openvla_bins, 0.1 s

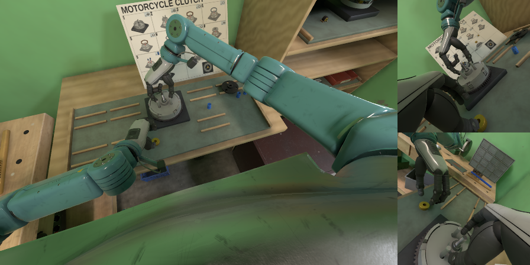R -133 -131 560, 5 59 81, -95 29 -15, 25, tips 15 19 125, 15 74 125, 6 44 74. L -158 13 516, 6 18 98, 13 97 -19, 39, tips 15 -20 124, 24 -74 125, 7 -74 125. Base. Camera 531, 0 -46 -89

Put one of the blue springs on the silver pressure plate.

130 122 118 128 129 130 45 128 128 128 128 128 128 128 128 128 128 128 128 128 128 128 103 128 128 128 128 128 128 128 128 128 128 128 128
